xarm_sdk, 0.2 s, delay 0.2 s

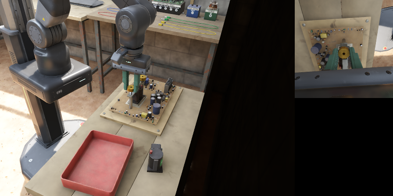R 531 -16 957, -1 0 -100, -96 -28 1, 25. Camera 922 -502 1375, -44 67 -59, 81 59 6
arm.set_servo_cartesian([530.7, -16.3, 957.4, 179.7, 0.2, -74.0])
arm.set_gripper_position(194)

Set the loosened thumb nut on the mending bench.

arm.set_servo_cartesian([530.1, -16.4, 975.3, 179.7, 0.2, -74.1])
arm.set_gripper_position(156)
